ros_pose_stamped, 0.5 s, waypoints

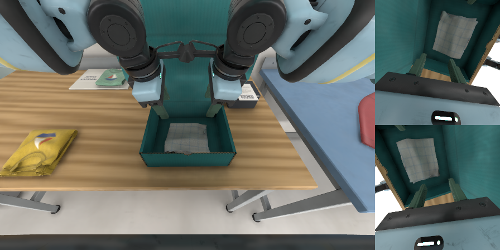R 506 -64 159, 26 14 -96, 97 0 26, 55. L 503 65 155, 23 -15 -96, -97 -1 -23, 55. Base. Head 0 50. Camera 223 0 401, 64 0 -77, 0 -100 0
right_pose: {position: {x: 0.5058, y: -0.0635, z: 0.1586}, orientation: {x: 0.692, y: 0.707, z: 0.139, w: 0.045}}
right_gripper: {position: 0.0551}
left_pose: {position: {x: 0.5027, y: 0.0647, z: 0.1546}, orientation: {x: -0.699, y: 0.701, z: -0.136, w: 0.029}}
left_gripper: {position: 0.0548}
base: {forward: 0.0000, left: 0.0000, turn_left: 0.000}
head: {pan: 0.000, tilt: 0.871}

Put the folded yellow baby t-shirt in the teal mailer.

right_pose: {position: {x: 0.4474, y: -0.0663, z: 0.2021}, orientation: {x: 0.697, y: 0.708, z: 0.113, w: 0.016}}
right_gripper: {position: 0.0591}
left_pose: {position: {x: 0.4434, y: 0.0668, z: 0.1988}, orientation: {x: -0.704, y: 0.701, z: -0.110, w: 0.001}}
left_gripper: {position: 0.0588}
base: {forward: 0.0000, left: 0.0001, turn_left: 0.000}
